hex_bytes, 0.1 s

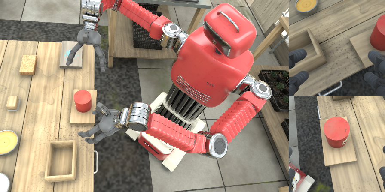R -117 745 593, -5 79 -60, -100 0 8, 126, tips 19 -72 148, 18 74 147, -18 74 147, -18 -74 147. L -64 775 327, -66 74 14, 36 14 92, 87, tips 18 52 147, 18 -51 147, -18 -51 147, -18 51 147. Camera 1735, 15 84 52, 98 -18 0

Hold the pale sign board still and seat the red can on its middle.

7FB7FA7F98008008000008008008008008008008008008008008008008007FF7F780080080025680082F8018007D98018007D980180082F800
